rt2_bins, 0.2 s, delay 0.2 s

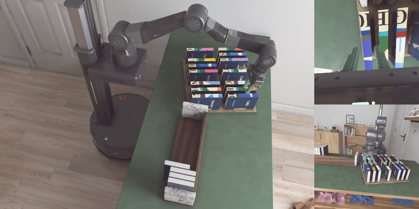R 759 -130 174, -17 -4 -99, -24 97 1, 33. Base. Camera 531 -1148 1281, -14 59 -80, 97 23 0

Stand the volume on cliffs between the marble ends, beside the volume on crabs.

0 127 127 106 128 129 128 179 128 128 128
